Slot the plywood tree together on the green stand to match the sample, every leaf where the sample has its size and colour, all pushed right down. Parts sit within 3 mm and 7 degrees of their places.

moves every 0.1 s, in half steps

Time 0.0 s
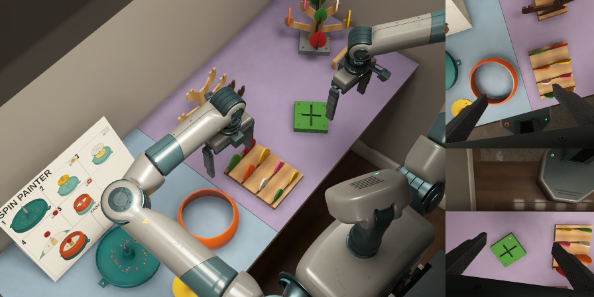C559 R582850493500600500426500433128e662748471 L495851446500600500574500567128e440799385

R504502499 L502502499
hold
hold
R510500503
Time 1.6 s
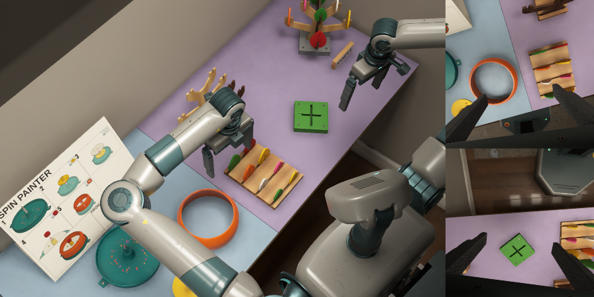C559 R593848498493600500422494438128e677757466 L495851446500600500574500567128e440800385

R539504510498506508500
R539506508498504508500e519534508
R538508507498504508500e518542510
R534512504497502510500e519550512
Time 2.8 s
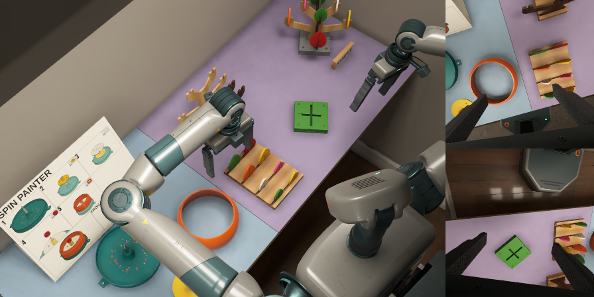C559 R600856500474596490426474438128e695783462 L495851446500600500574500567128e440799385

R477528493493486510500e479614561
R471526493495482511500e472614563
R465524491495480511500e462616568
R459520492497478510500e456612570
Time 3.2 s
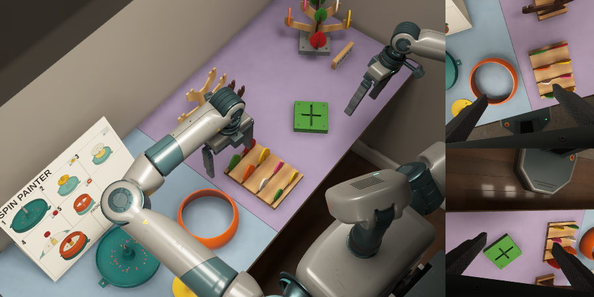C559 R596859499470594485433468434128e694795466 L495851446500600500574500567128e440800385

R455518490498478508500
R450514491498476506500
R449510491498476506500e433584574
R449506491500474506500e426572571 Le499510498
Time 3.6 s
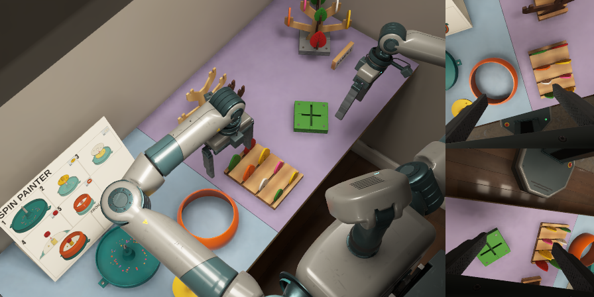C559 R586861497469592478445464425128e689806474 L495851446500600500574500567128e440799385

R449504491503474505500e424562571
R446498492503472503500e418552571
R446494492506472502500e409540571
R447490494506472500500e408524568
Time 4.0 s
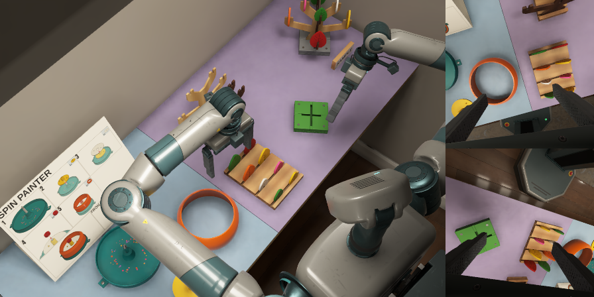C559 R576861496471592475458465416128e680813482 L495851446500600500574500567128e440799385

R449488495509472499500e409510564
R453484496509472497500e410500560
R455480497509474497500e407494557
R459478498510474495500e410486554
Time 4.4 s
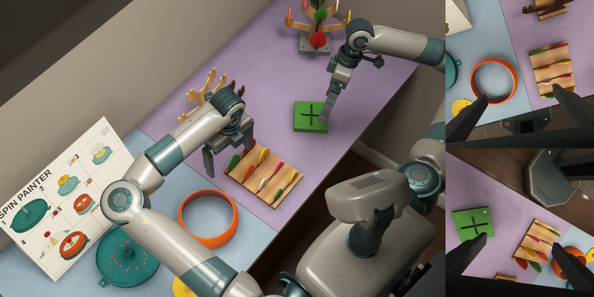C559 R568858496477594476471470409128e669812490 L495851446500600500574500567128e440799385

R461476498512476495500e412482548
R465474500512476493500e414474543 Le498510499
R468474501514478494500e415470539
R472474502515480492500e416464535
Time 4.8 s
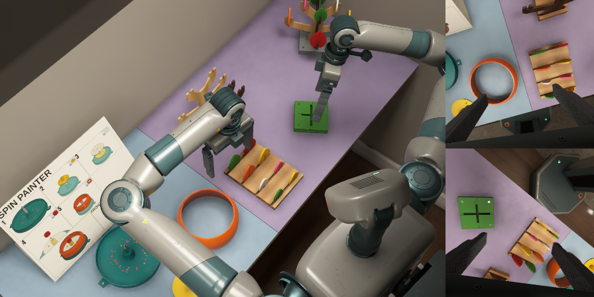C559 R562854496483596479482476405128e659808496 L495851446500600500574500567128e440799385

R474470503515480492500e424464531
R478470504513482491500e425458527
R482470505513484491500e432460523
R486472506513486491500e433458519
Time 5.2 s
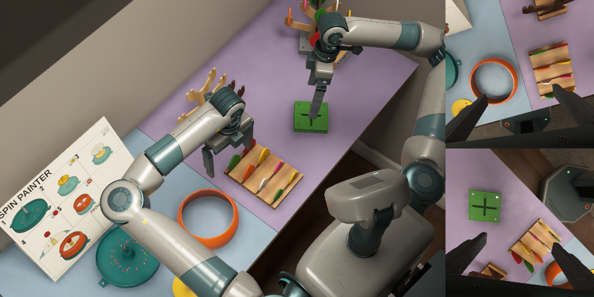C559 R558849496490598486491485402128e651801499 L495851446500600500574500567128e440799385

R488472505512486493500e436460516
R488472505512488493500e439464515
R492474506512490493500e444464512
R494476505511490493500e446466511
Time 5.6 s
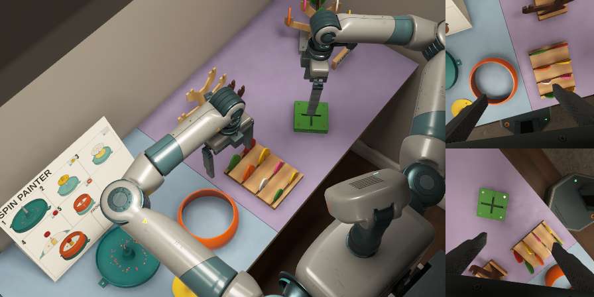C559 R555844498495600493499493400128e645795500 L495851446500600500574500567128e440799385

R496478505510492495500e451468508
R496480505508492494500e451472508
R499484504507494496500e456480507
R499488504506496495500e460480507
